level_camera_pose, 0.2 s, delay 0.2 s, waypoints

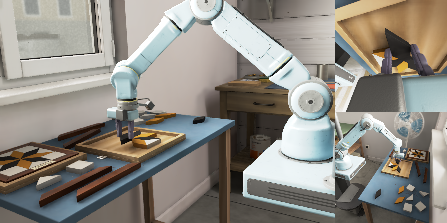R -138 310 1068, -1 100 0, -83 0 55, 38. Camera 1146, -1 22 98, 100 4 0
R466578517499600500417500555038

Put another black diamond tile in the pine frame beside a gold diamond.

R466578517500600500417500556034
